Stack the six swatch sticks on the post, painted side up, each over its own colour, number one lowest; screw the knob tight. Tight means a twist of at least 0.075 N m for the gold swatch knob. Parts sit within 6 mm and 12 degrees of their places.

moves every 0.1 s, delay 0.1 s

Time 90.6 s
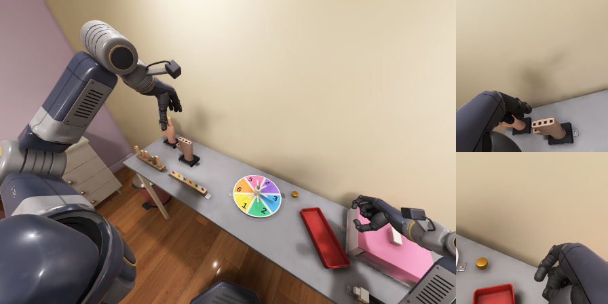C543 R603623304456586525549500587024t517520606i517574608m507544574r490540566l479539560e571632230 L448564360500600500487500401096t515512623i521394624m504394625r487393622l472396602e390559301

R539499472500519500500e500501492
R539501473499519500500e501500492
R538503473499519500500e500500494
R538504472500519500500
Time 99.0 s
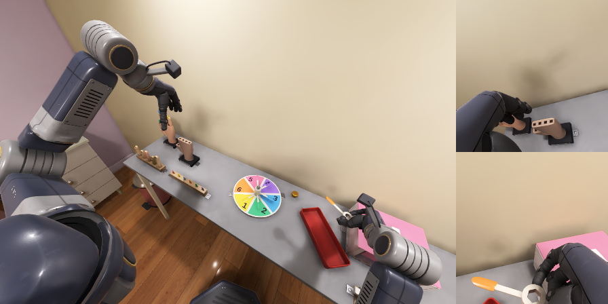C543 R591629311479586547591500542014t518527607i517566608m507545563r490543556l478541551e550636222 L448564360500600500487500401096t515512623i521394624m504394625r487393622l472396602e391558301

R455504529500488500500t500505498
R455505529500488501500t500504498i501493497
R456505528500488501500t500505498i502492497
R456505528500488500500t500506497i502491496e516499512
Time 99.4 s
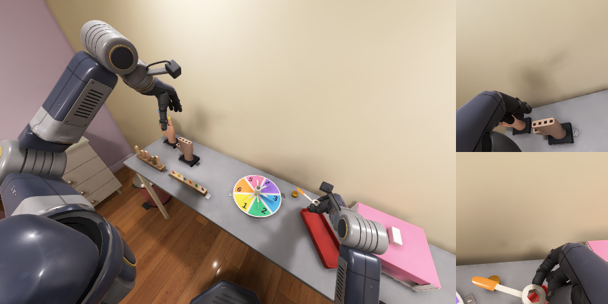C543 R570631323470586541582500558014t518527607i518566608m507545563r490543556l478541551e554636225 L448564360500600500487500401096t515512623i521394624m504394625r487393622l472396602e391558301

R455506528500488500500e518498516
R456507528500489500500t500505498i501492497
R455506528500488500500t500506498i501491496
R456506527500488500500
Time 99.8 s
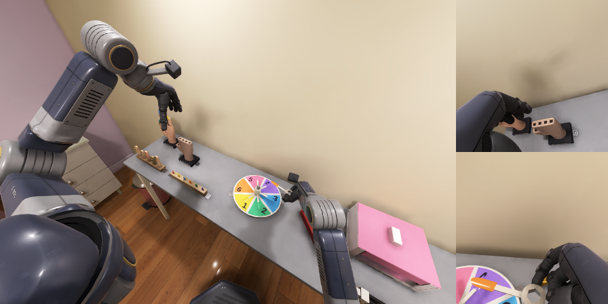C543 R550634336464587535570500571014t518527607i518566608m507545563r490543556l478541551e561634234 L448564360500600500487500401096t515512623i521394624m504394625r487393622l472396602e390559301

R458506526500489500500
R461507524501490500500
R466508522501491500500
R475510515500494500500
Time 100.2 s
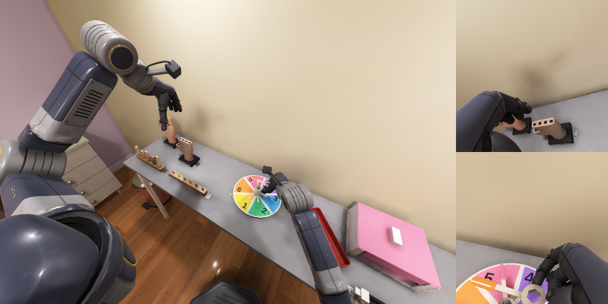C543 R533638346460587529558500581014t518527607i518566608m507545563r490543556l478541551e564631245 L448564360500600500487500401096t515512623i521394624m504394625r487393622l472396602e390558301

R486511508500496500500
R494507503t499505498i501492497
R499502500t499502499i500495498
Rt499501499
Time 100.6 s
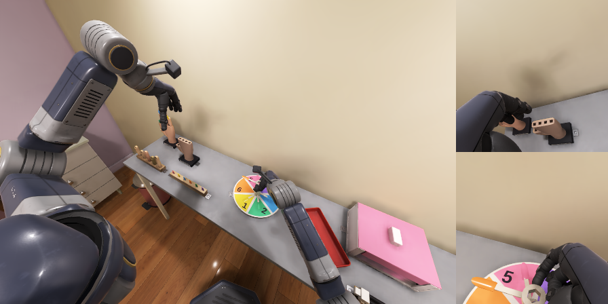C543 R528641349459587527555500583014t517527607i517566608m507545563r490543556l478541551e564631247 L448564360500600500487500401096t515512623i521394624m504394625r487393622l472396602e390558301

Ri501495498m500500501r500499501l500500501
hold
Rm500500502r500499501
R502499498
hold
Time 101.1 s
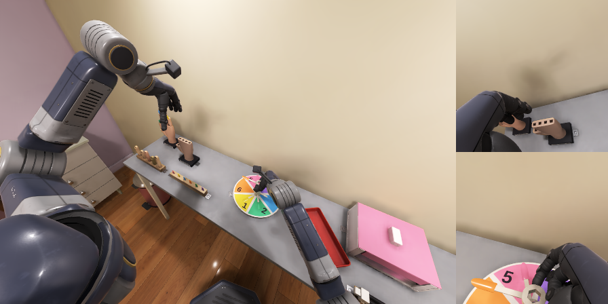C543 R529641349459587527555500583014t517526607i517566608m507545565r490542557l478541552e564631246 L448564360500600500487500401096t515512623i521394624m504394625r487393622l472396602e391558301

hold
hold
R501507499500501501500
R502513499501502501500
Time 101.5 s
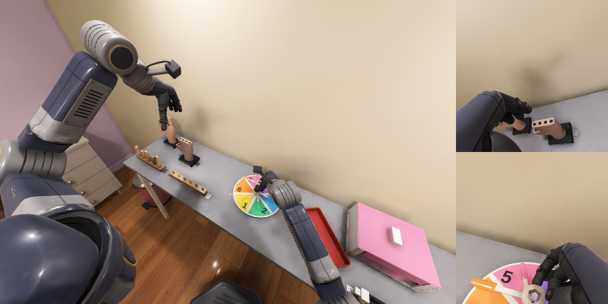C543 R529642349458587528556500583014t517526607i517566608m507545565r490542557l478541552e564631246 L448564360500600500487500401096t515512623i521394624m504394625r487393622l472396602e391558301

R502512498501502500500
R501508498
R500507499
R500507499
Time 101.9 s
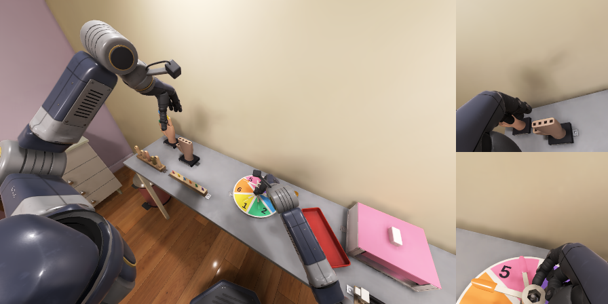C543 R529647349459586529557500582014t517526607i517566608m507545565r490542557l478541552e562632243 L448564360500600500487500401096t515512623i521394624m504394625r487393622l472396602e391559301

R500506499
R501506499e503500500
hold
hold
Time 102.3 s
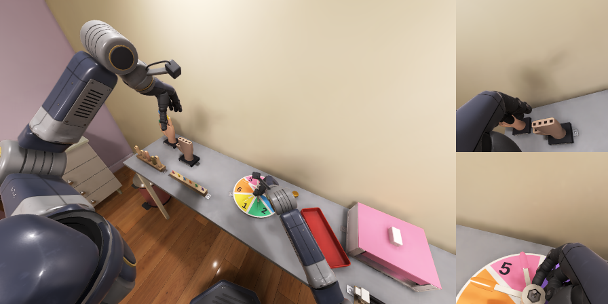C543 R529649349459587529557500582014t517526607i518566608m507545565r490542557l478541552e563632242 L448564360500600500487500401096t515512623i521394624m504394625r487393622l472396602e391558301

hold
Ri500498499
Rt501500500i500499500
Rt500498500i500501500
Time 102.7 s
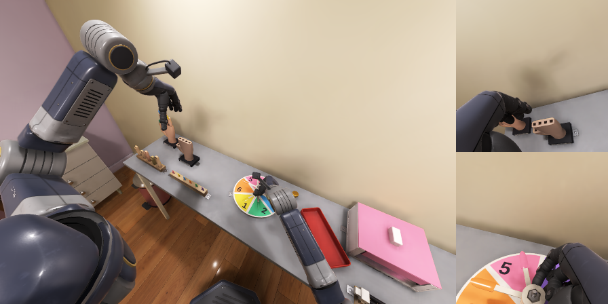C543 R529649349459587529557500582014t518526607i517567608m507545565r490542557l478541552e563632243 L448564360500600500487500401096t515512623i521394624m504394625r487393622l472396602e391558301

Rt500497500i500503500
Rt499496500
Rt499498500i500502500
Ri500502500m500499504r500499504l500499502
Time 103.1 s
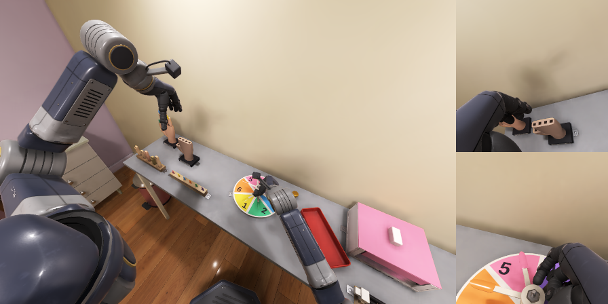C543 R529649349459587529557500582020t517522607i517569608m507545565r490542557l478541552e563632243 L448564360500600500487500401096t515512623i521394624m504394625r487393622l472396602e391558301

Rt500501500m500499505l501497503
Rm500500506l501497504
Rm500500505r500500502l501498503
Rr500500502l500500502
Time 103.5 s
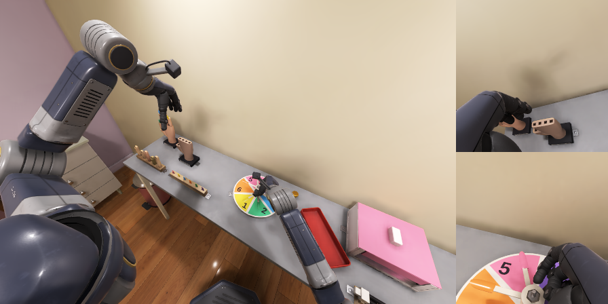C543 R529649349459586529557500582019t517523607i517571608m507544572r490541562l479538556e563632243 L448564360500600500487500401096t515512623i521394624m504394625r487393622l472396602e391558301

Rr500500502l500500502
Rm500500501r500500502
R501498498r500500502
R503494497r500500502l500501501
R504492496
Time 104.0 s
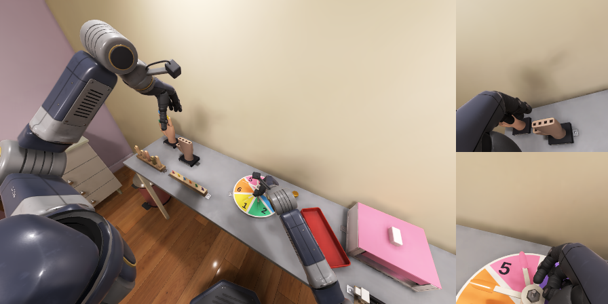C543 R529648348459586529557500582019t517523607i517571608m507544574r490541564l479538558e563632242 L448564360500600500487500401096t515512623i521394624m504394625r487393622l472396602e391558301

R505491496r500499501l500501501
R504493497
hold
hold
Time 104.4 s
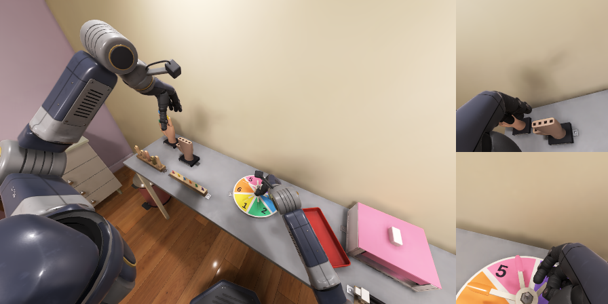C543 R531645348459586529557500582019t517523607i517571608m507544574r490540566l478539559e563632242 L448564360500600500487500401096t515512623i521394624m504394625r487393622l472396602e391558301

hold
Rt500500501i499501502
Rt501495508i498508510
Rt502482516i497521516
Rt499471515i499527512
Rt500472507i501520505
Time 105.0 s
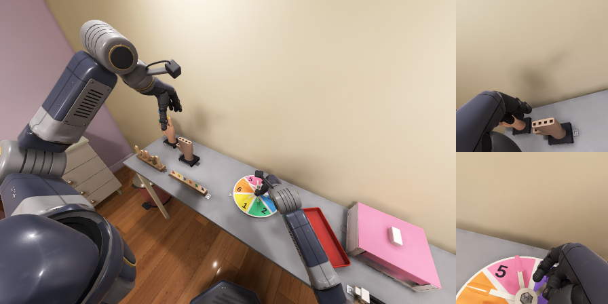C543 R531645348459586529557500582040t519511620i514588623m507544574r490540566l478539559e563632242 L448564360500600500487500401096t515512623i521394624m504394625r487393622l472396602e391558301

Rt497483500i501511500
Ri501505499
Ri500503499
Rt499499500
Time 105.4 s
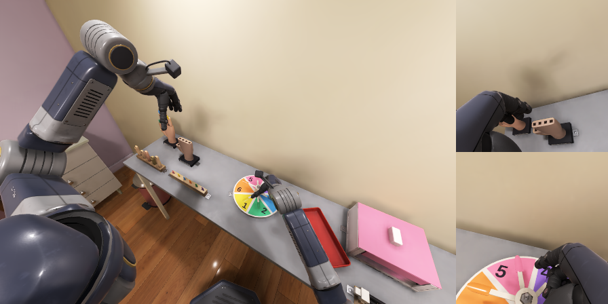C543 R531645348459586529557500582070t515489623i515604624m507544574r490540566l478539559e563632242 L448564360500600500487500401096t515512623i521394624m504394625r487393622l472396602e391558301

R502498498500499500500t500510501i500494501
R508494497499498499500t500517501i500488501
R515491496498495497500i500488501
R522493498497491494500t500512500i500493499
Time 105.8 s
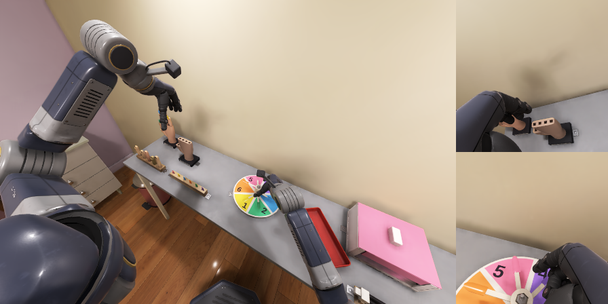C543 R534643347460588526554500584050t515503624i515592626m507544574r490540566l478539559e564632243 L448564360500600500487500401096t515512623i521394624m504394625r487393622l472396602e391558301

R527498499496487492500t500514500i500491499
R529501500495485491500t500513500i500490499
R530502500495485491500t500505500i500489500
R529502500496485491500t500502500i500495500
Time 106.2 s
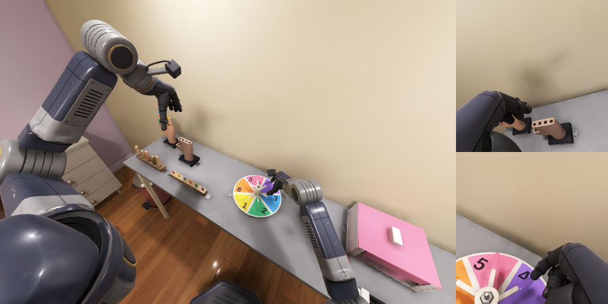C543 R546644347467594512535500594030t515517624i515580625m507544574r490540566l478539559e570629246 L448564360500600500487500401096t515512623i521394624m504394625r487393622l472396602e390558301

R529503500497485490500t500502500i500495500
R529503500498485489500t500498500i499500500
R528502500499485489500t500503500i500495500e518491505
R528502500499485490500t500501500i500499500
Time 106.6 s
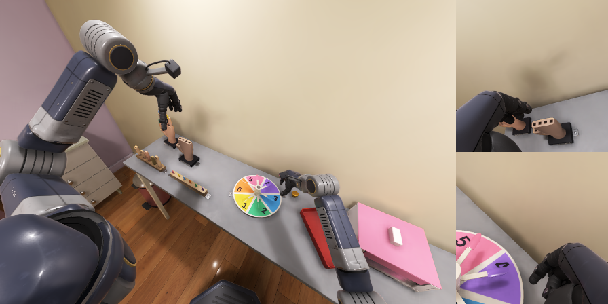C543 R559645347481598503513500599029t515517624i515576625m507544574r490540566l478539559e577626248 L448564360500600500487500401096t515512623i521394624m504394625r487393622l472396602e390558301

R528503499499485490500t500507499i500494499m500500499r500500499
R527503499500486490500t500501500i500501500m499500500r499500500
R525503499501487491500t500499500i500501500
R519502499501490493500m500500501r500500501
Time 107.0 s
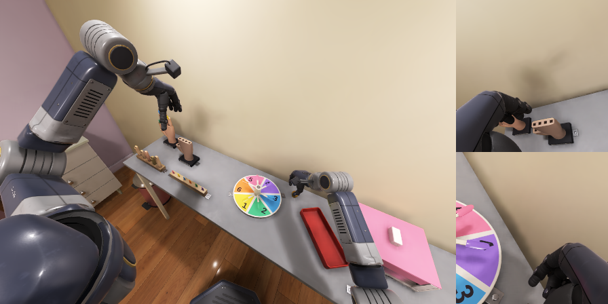C543 R571647347495600500492500600024t515520624i515575625m506544574r490540566l478539559e583623249 L448564360500600500487500401096t515512623i521394624m504394625r487393622l472396602e390558301

R512501499500494495500
R505500499500497497500
hold
hold
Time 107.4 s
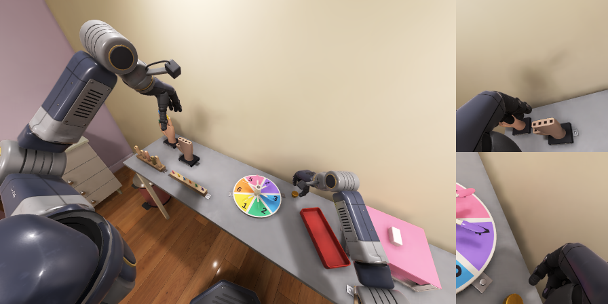C543 R574647347500600500486500599026t515518624i515575625m506544574r490540566l478539559e584623249 L448564360500600500487500401096t515512623i521394624m504394625r487393622l472396602e390558301

hold
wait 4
R500512498t500501500
R501524497t500506500i500495500m500500499r500500499l501500499
R501524498t500501500i500499500m500499500r500501500l501500500
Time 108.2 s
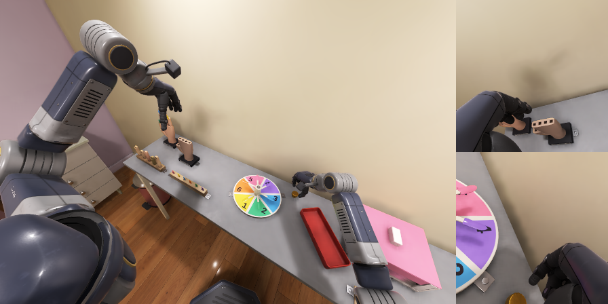C543 R574652347500600500486500599024t515520624i515574625m506544574r490540566l479539559e582624247 L448564360500600500487500401096t515512623i521394624m504394625r487393622l472396602e390558301

R501517499t500505500i500496500m500500499r500500499
R500509499t500498500i500501500m500500501r500500501l500500501
hold
hold
